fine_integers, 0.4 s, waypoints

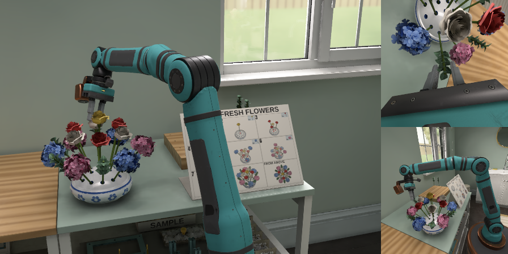R 594 483 987, -34 18 -92, -66 65 37, 29. Base. Camera -901 121 1423, 95 0 -30, 0 -100 -1
59405,48333,98688,11336,-26286,-4421,2850,0,0,0

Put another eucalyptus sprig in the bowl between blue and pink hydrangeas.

57177,47696,95445,11342,-26289,-4411,2458,11,-17,1
